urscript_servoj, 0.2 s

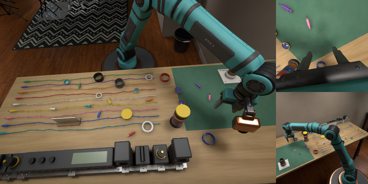R joints -40 24 79 0 77 55, 702 532 857, -1 0 -100, 27 96 0, 68. Base. Camera 961 160 1432, -52 -5 -85, -2 100 -5
servoj([-0.6916, 0.4240, 1.3704, 0.0025, 1.3490, 0.9599])
rq_move(97)
set_base([0.000, 0.000, 0.0000])

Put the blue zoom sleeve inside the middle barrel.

servoj([-0.6069, 0.4790, 1.3174, 0.0058, 1.3416, 0.7173])
